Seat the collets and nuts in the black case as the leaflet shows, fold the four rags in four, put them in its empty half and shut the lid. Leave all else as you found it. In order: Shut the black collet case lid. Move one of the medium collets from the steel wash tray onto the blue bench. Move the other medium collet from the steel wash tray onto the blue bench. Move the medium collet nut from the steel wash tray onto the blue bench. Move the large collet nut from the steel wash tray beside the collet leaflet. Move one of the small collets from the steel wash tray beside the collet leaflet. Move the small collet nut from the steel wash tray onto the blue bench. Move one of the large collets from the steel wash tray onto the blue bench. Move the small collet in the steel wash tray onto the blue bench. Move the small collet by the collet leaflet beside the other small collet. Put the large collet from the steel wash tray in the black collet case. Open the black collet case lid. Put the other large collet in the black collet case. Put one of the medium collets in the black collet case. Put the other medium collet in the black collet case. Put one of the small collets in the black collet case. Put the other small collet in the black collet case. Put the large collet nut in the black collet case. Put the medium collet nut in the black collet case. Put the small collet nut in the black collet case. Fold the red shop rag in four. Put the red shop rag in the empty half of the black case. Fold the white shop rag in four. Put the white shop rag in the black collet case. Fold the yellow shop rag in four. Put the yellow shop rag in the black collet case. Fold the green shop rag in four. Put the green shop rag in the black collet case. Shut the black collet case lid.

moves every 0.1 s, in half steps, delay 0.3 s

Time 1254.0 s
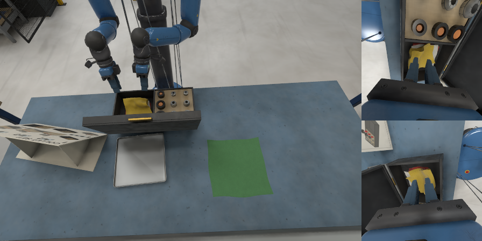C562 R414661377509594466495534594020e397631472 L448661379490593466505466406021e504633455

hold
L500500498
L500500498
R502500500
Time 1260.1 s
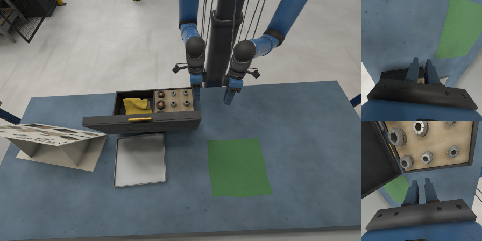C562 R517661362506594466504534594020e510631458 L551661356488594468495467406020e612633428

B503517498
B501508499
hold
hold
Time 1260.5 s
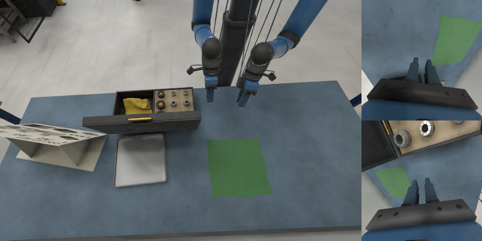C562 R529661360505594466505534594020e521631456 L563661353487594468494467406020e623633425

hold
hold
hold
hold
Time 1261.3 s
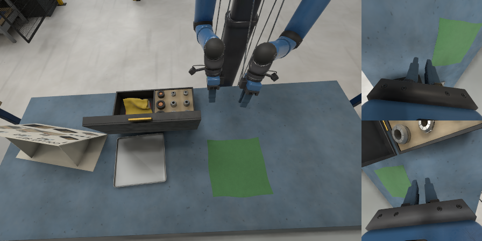C562 R529661360505594466505534594020e522631456 L563661353488594468494467406020e623633425

R527502475502498500505 L534502485502498498504
R541502463504498502500 L549504476502496498500
R549504452504498502509 L561504472502496498508
R558504444504498502500 L571504468502494496500
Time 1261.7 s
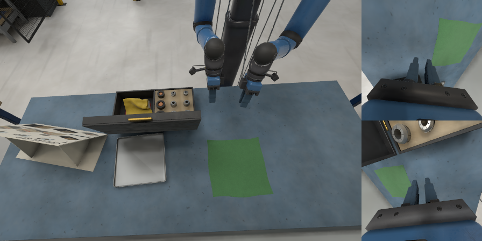C562 R531661358505594466505534594020e521632452 L565661352488594468494467406020e624633425

R560504438506496502503 L577504462504494494511
R550502428508496502500 L570502448506494496500
R536500419510498502503 L556500434506494496500
R519498411510498502500 L536500421510496496500
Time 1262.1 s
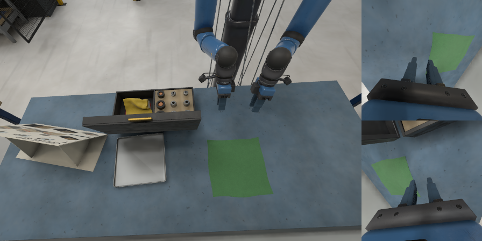C562 R544662345504595470502530595032e523633436 L582662344492595470497470405032e626633425

R507496408510498502503 L519498413512496496505
R501496408512498502500 L513496412512496496500
R501494408512498502503 L511496412512496498503
R497494410512498504500 L507494412512498498500
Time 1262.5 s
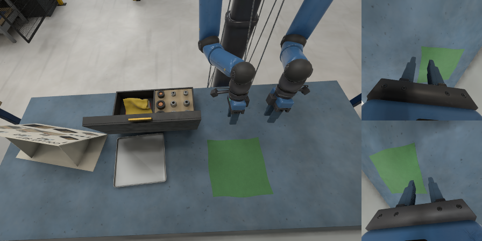C562 R549662329503597477500523597038e529630412 L590662329495597476500476403037e622630410

R487494414512498504500 L501494416512498498503
R472496425512498502500 L484494426512496498500
R456498439512498502504 L464496439512496498500
R450498451510498502500 L456496451512498498500
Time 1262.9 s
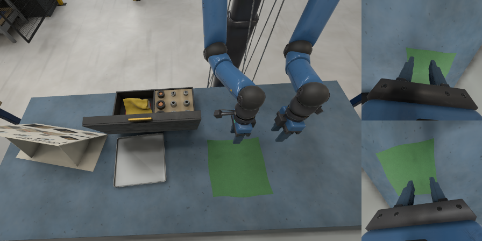C562 R548661306501599488498512599041e532620389 L592661307498599487502488401043e617621389

R455496459508498500500 L461496463510498498503
R465496469506498500500 L467496471508498498500
R475496477506498502500 L475498479506498500500
R488498488 L488498488
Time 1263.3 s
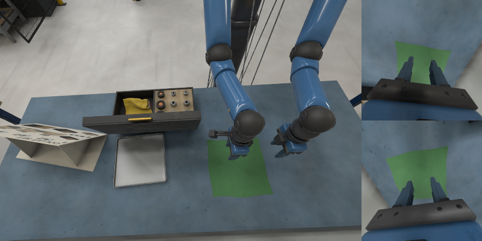C562 R538661294501600497496503600045e530610375 L584661295500600497504497400046e610609373

R498498496
hold
L500498500
hold
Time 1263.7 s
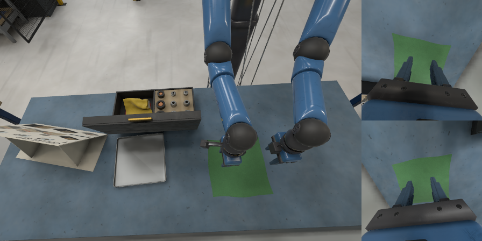C562 R535661290500600500495500600045e528606370 L581661292500600500505500400046e608603368

hold
L500500500
R500508500e500510500 L502508500e500510500
R500522502e500524500 L502522502e500524500
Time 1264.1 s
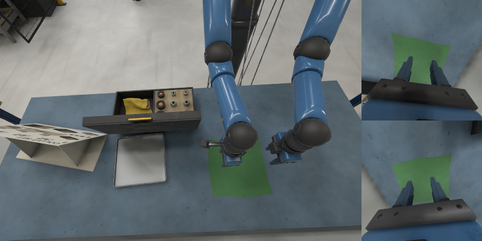C562 R535661290500600500495500600045e528606370 L581661292500600500505500400046e608603368

R500536502e500536500 L500536502e500536500
R500548500e500540500 L498546500e500540500
R500550500e500540500 L498550500e500540500
R500542500e500538500 L500542500e500538500
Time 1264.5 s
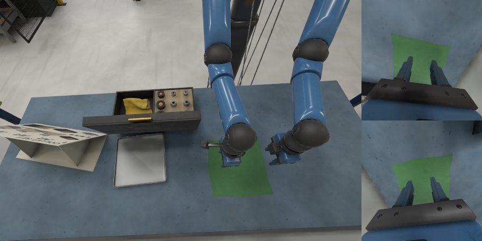C562 R535665291500600500495500600045e528610370 L581664293500600500505500400046e608608368

R500536500e500538500 L500536500e500538500
R500536500e500540500 L500536500e500540500
R500538500e500542500 L500538502e500540500
R500538500e500540500 L500540502e500540500
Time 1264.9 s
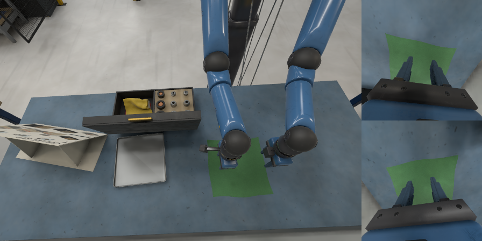C562 R535676290500600500495500600045e528619370 L581676292500600500505500400046e608616368

R500534500e500540500 L500536500e500540500
R500524500e500538500 L500524500e500538500
hold
hold
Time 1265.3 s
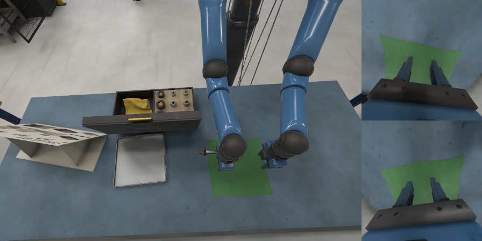C562 R535684290500600500495500600045e528628370 L581684292500600500505500400046e608625368

hold
hold
hold
R500518500 L502518500
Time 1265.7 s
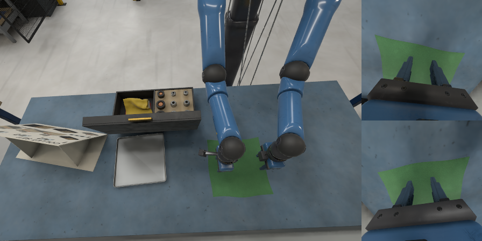C562 R535686290500600500495500600045e528631370 L581686292500600500505500400046e608628368

R500534500 L504534498
R500538500 L504540498
R500536500 L502536498
R500530500 L502530500
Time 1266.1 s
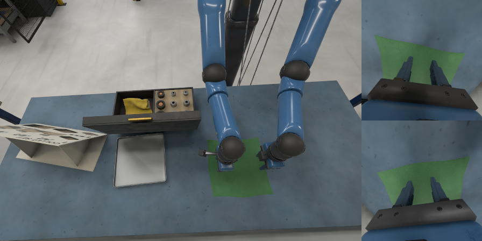C562 R535689290500600500495500600045e528631370 L581688292500600500505500400046e608628368

R500520500 L502520502
R500508500 L502510502
hold
L500506500
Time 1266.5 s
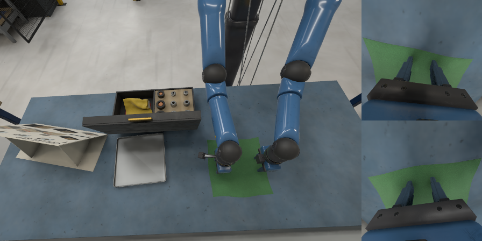C562 R535696290500600500495500600045e528630369 L582696292500600500505500400046e608627367

hold
hold
R500506500500500500490 L500506500500500500490
R500506500502500500490 L500506500500500500490
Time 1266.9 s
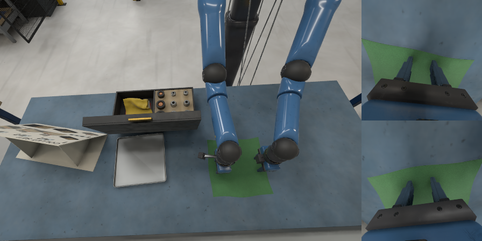C562 R535696290500600500495500600045e528630369 L582696292500600500505500400046e608627367

R500506500502500500490 L500506500500500500490
hold
R498506502500500500490
R498506502500500500504 L500506502500500500503
hold
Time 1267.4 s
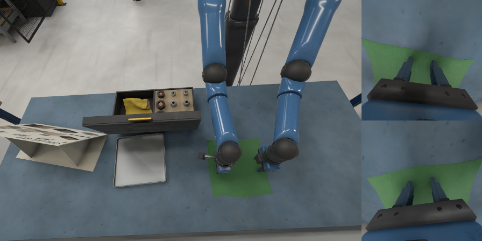C562 R535696290500600500495500600035e529630369 L582696292500600500505500400036e608627367

hold
hold
hold
R500506502502500500490 L500506500502500500490
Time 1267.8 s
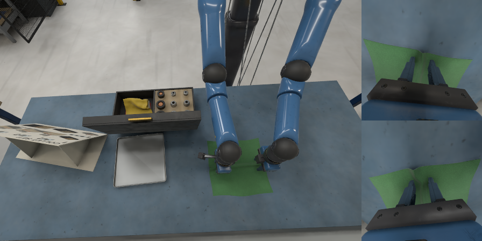C562 R535696290500600500495500600035e528630369 L582696292500600500505500400038e608627367

R500506502502500500490 L500506500502500500490
R500506502500500500490 L500506502500500500490
hold
R498506502502500500503
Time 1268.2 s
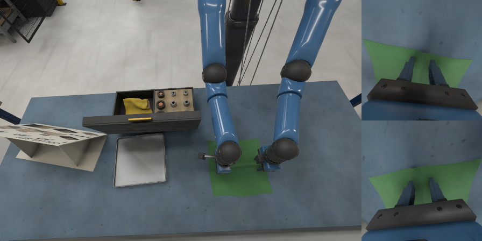C562 R535696290500600500495500600038e528629369 L582696292500600500505500400039e608626366

L500506500500500500503
hold
R500506502500500500490 L500506502502500500490
R500506502500500500490 L500506502502500500490
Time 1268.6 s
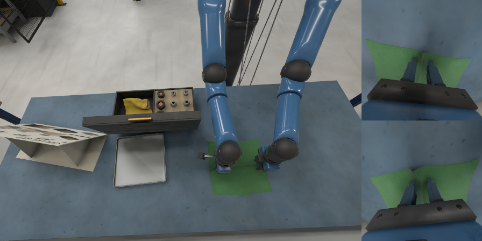C562 R535696290500600500495500600032e528630369 L582696292500600500505500400032e608627367

R500506500500500500490 L502506500500500500490
hold
R500506502502500500503 L500506502500500500503
hold
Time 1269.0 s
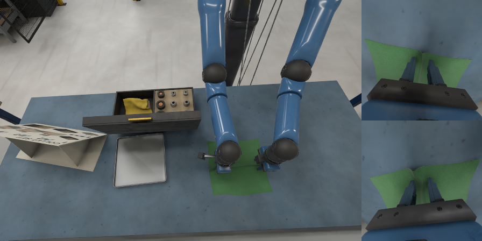C562 R535696290500600500495500600023e528630369 L582696292500600500505500400024e608627367

hold
R500506500500500500490 L500506502502500500494
R500506500500500500490
R500506502500500500490 L500506500500500500490
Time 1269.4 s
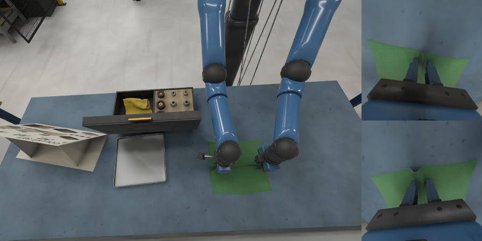C562 R535696290500600500495500600025e528630369 L582696292500600499505499400023e608627367

hold
hold
R500506500502500500503
R500506500502500500492 L502506500502500500492
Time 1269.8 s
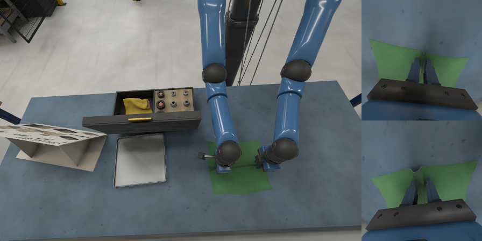C562 R535696290500600500495500600016e528630369 L582696292500600500505500400016e608627367

R498506500500500500491 L502506500500500500492
R498506500500500500491 L500506502500500500495
R500506502500500500491 L500506502
R500506500500500500495
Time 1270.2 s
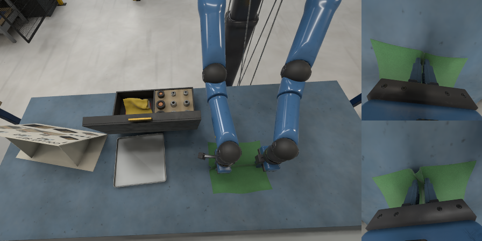C562 R535696290500600500495500600018e528630369 L582696292500600500505500400006e608627367

hold
R500506502502500500500
hold
hold
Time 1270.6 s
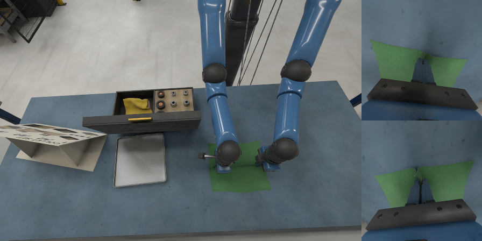C562 R535696290500600499495501600009e528630369 L582696292500600500505500400002e608627367

hold
hold
hold
hold
hold
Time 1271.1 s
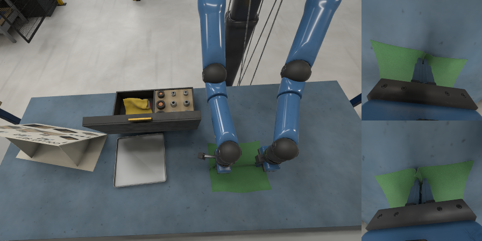C562 R535696290500600500495500600003e528630369 L582696292500600500505500400002e608627367

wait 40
R498502500 L500502502
R498492500e500486500 L500490502e500486500
R500474500e500468500 L500474500e500468500
R500456502e500460502 L500456500e500458500
R500446504e500460502 L502446502e502460502
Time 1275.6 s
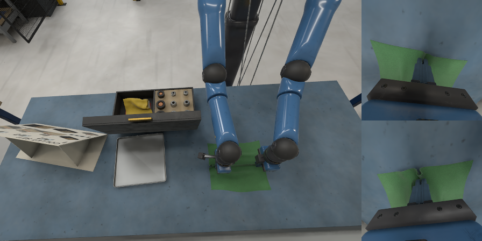C562 R535695290500600500495500600003e528629369 L582695292500600500505500400002e608626367

R500448502e500460502 L502448504e500460502
R500458500e500458500 L500460502e500458500
R500462500e500460500 L500464500e500458498
R498460500e500460500 L500460498e500460500
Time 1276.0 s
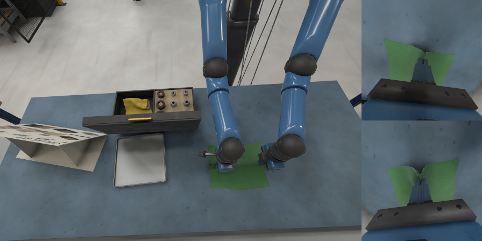C562 R535683290500600500495500600003e528620369 L582683292500600500505500400002e608617367

R498460500e500460500 L500458500e500460500
R500462500e500460500 L500460502e500460500
R500470502e500460500 L500470502e500458498
R500484502e500472500 L500486500e500470498
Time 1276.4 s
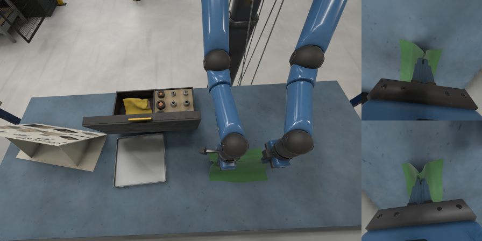C562 R535676290500600500495500600003e528611369 L582676292500600500505500400002e608608367

L500496500
hold
hold
hold
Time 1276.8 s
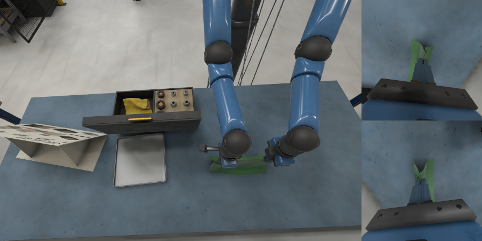C562 R535672290500600500495500600003e528605369 L582672292500600500505500400002e608602367

R506482504498502500500 L508482502498502500500
R514464510496504500500 L516464506496504500500
R525456517494506502500 L526458507494506500500
R533456527492510502500 L534458509494510500500
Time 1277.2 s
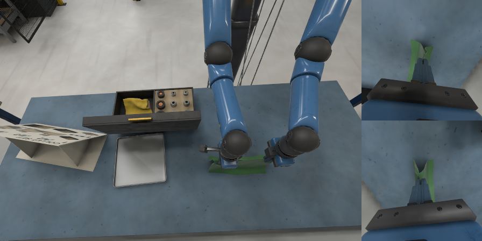C562 R535670290500600500496500600003e529606370 L582670292500600499504499400002e608603368

R541468537490516500500 L542468511492518498500
R545484545490522498500 L546482511490524498500
R544492549492524498500 L538490513490526498500
R540494551492524498500 L526494513490528498500
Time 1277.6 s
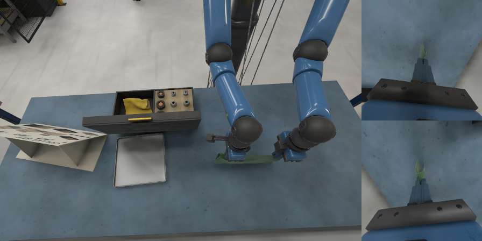C562 R542661296499600493504507600003e531613378 L589662294500600494495494400002e613610374

R528498549492526500500 L510496510490528500500
R517500547492528502500 L498498506490528502500
R511500546492528502500 L494500504492528502500
R509500548492528502500 L492500504492528502500
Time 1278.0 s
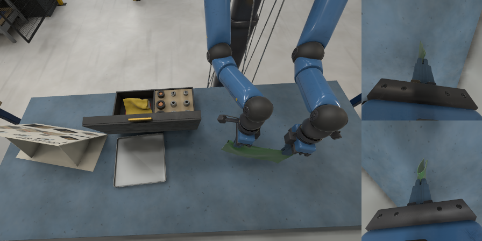C562 R551660307498599487523514596003e534621390 L595660296498599486474486404002e617616380

R507500548492528502500 L490500506492528502500
R509500548492528502500 L490498506492528502500
R509500548492528502500 L490500506492528502500
R507502548492528502500 L490504506492528502500
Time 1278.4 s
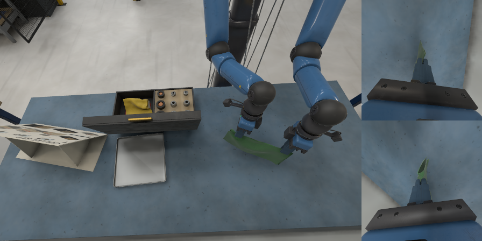C562 R553660317493598481543520588003e534626401 L594660297493598481455480413002e618619384

R507506546492526504500 L492510508492524504500
R509514540494524506500 L494516510492518508500
R511524528496514508500 L500522510494512510500
R510530516498504510500 L506528510498504510500
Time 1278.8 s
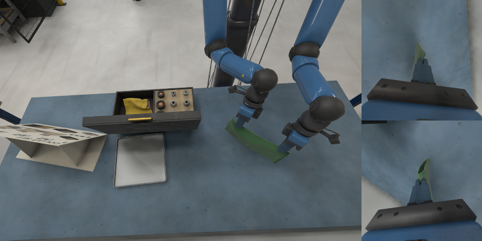C562 R555661328486596477560527575003e533630411 L592661299486596477438474426002e619621388

R510528514498502508500 L510526512498500508500
R512524516498500506500 L514522516498500504500
R517524522498500504500 L519522521496500504500
R523526527498500502500 L525528529496500504500
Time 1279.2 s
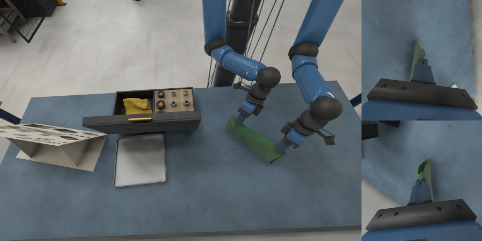C562 R558667332478594475563533570003e534631415 L593667301478595476437467430002e622624393

R529534535496500502500 L531534535496500502500
R533540539496500504500 L533540537496500502500
R533544537496500504500 L533544537496500504500
R533546537496500502500 L533546535496500504500
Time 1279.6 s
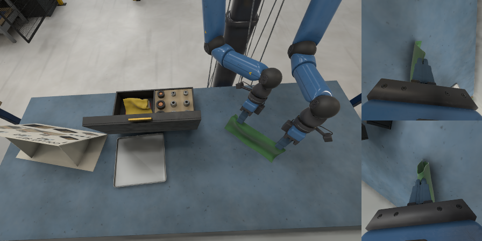C562 R563673338476593473563536569003e533632420 L598673307476593473438464431002e626628401

R533544537496500502500 L533544535496500502500
R531542535498500502500 L531542535496500502500
R527538533498500502500 L527538531496500502500
R523532529498500502500 L523532525
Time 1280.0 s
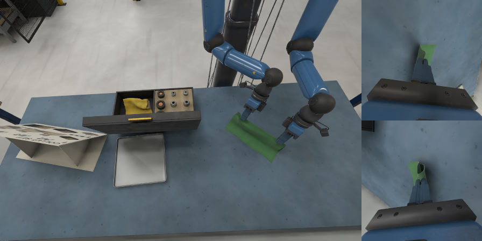C562 R570683346473592470561540568003e533632424 L605683315473592471439460432002e629631412

R519524521 L519522519498500500500
R512518514500500500500 L512516514
R506510508 L506508508
hold
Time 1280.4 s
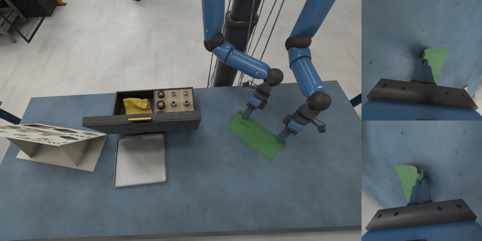C562 R576690353472591469561542567003e534632425 L611690321472591469439458433002e630633419

R500500500500500500500 L500500500
hold
R500498500
hold
L502498500500500502500
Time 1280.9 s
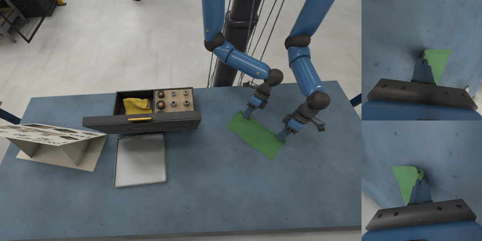C562 R576692353472591469561542567003e534632425 L611692322472591469439458433002e630633420

hold
hold
hold
R498500502500500500518 L500500500500500500518
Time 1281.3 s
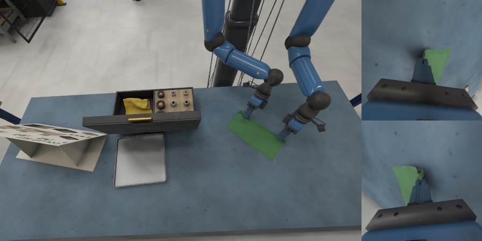C562 R576692353472591469561542567003e534632425 L612692322471591469439458433002e630633420

hold
R500500500
hold
hold
hold
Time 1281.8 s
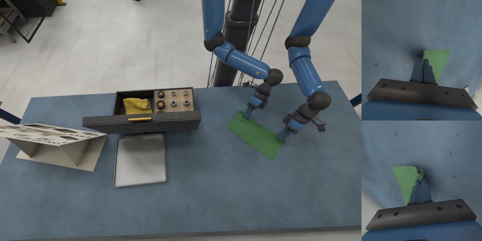C562 R576692354472591469561542567008e534632425 L612692322471591469439458433020e630633420

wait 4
R500498502
hold
hold
hold
R508490512 L508488512500500498500
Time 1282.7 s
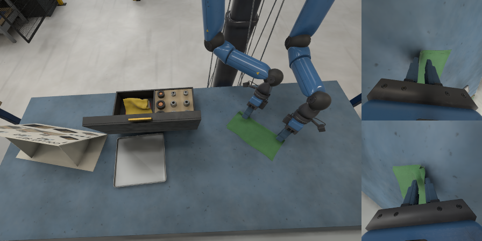C562 R576692354472591469561542567021e534632426 L612692322471591469439458433020e630633420

R517480520502496498504 L517480522502498498503
R510476506508486498500 L515478524508488498500
R500476486512478498508 L509478522512478498508
R491478472514472496500 L502480516514474500500
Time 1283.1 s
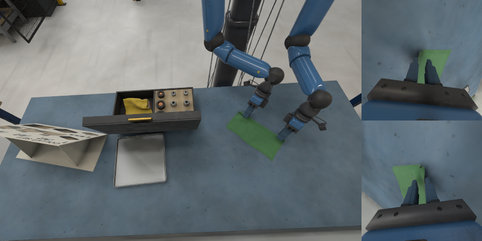C562 R578690356473591469560541568021e534632426 L614689325472591469439459432020e631633423

R485482466516468498513 L496482512516470500505
R483482463516468498500 L494482510516468500500
R485482464514468498504 L496482512516468500504
R485480464514468498500 L496482514516470502500
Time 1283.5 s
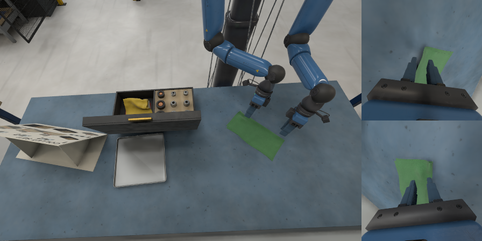C562 R577685351481595474545532583034e533632424 L614685329479594474454467418033e630633424

R485480464514468498505 L496482514516470502505
R485482466514468498500 L496482514518468499500
R485482466514468498504 L494484514518468499504
R489488466514468498500 L490488512514470500500
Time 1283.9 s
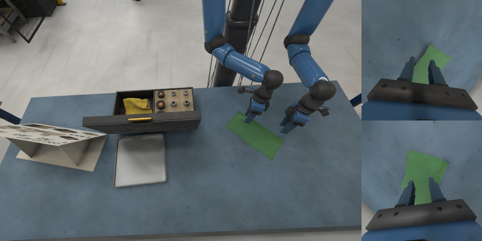C562 R573680342489598482520520596043e534631419 L613680332484597482479479404042e630633422

R495494470512468498504 L488492510512468502504
R501498474508466496500 L484498510508466502500
R505502476506466496503 L480502511506466502503
R509506478506466498500 L478504511504466502500
